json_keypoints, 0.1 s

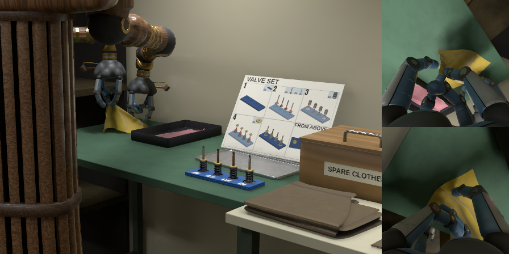R 871 -170 881, -13 9 -99, -81 56 15, 0, tips 0 35 115, 35 0 179, 0 -7 139, -34 0 179. L 735 -77 969, 0 0 -100, 57 82 0, 0, tips 0 8 178, 37 0 178, 0 -11 179, 26 0 114. Base. Camera -1744 -708 1377, 97 11 -20, 12 -99 0
{"right": {"points": [886.4, -180.0, 999.8, 879.5, -175.3, 879.7, 863.2, -164.1, 882.7], "thumb": [0.0, 34.8, 114.5], "index": [34.7, 0.2, 179.1], "middle": [-0.4, -7.2, 139.4], "ring": [-34.3, -0.1, 178.7]}, "left": {"points": [735.0, -76.9, 1089.1, 740.8, -68.8, 969.1, 729.4, -85.3, 969.1], "thumb": [0.0, 8.1, 177.8], "index": [37.3, 0.4, 178.5], "middle": [0.2, -10.9, 178.9], "ring": [25.9, -0.1, 113.6]}, "base": [0.0, 0.0, 0.000]}

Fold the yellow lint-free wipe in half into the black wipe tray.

{"right": {"points": [887.5, -179.8, 995.4, 880.6, -175.0, 875.3, 864.3, -163.8, 878.3], "thumb": [0.0, 33.8, 121.5], "index": [34.8, 0.2, 179.1], "middle": [-0.3, -13.0, 129.6], "ring": [-34.5, -0.1, 178.7]}, "left": {"points": [735.0, -77.0, 1089.1, 740.7, -68.9, 969.1, 729.4, -85.3, 969.1], "thumb": [0.0, 5.0, 176.1], "index": [38.0, 0.8, 178.6], "middle": [0.2, -4.7, 175.1], "ring": [25.6, -0.1, 113.7]}, "base": [0.1, 0.1, 0.000]}
